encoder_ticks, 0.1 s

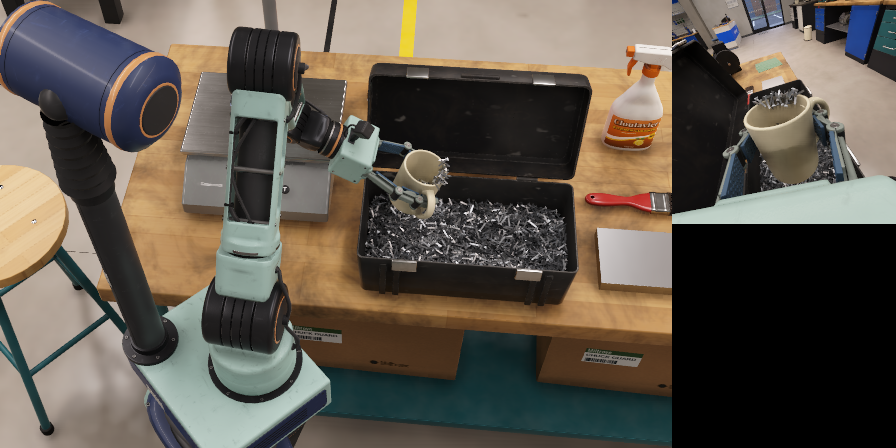R joints -39 31 6 124 -76 72 -28, 472 77 1021, 57 -70 -43, -77 -64 3, 73. Torso joints 376. Camera -271 -617 2282, 36 47 -81, 78 -63 -2
1609,2396,2118,3463,1182,2863,1731,73,376

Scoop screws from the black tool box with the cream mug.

1579,2396,2138,3457,1223,2898,1734,63,376
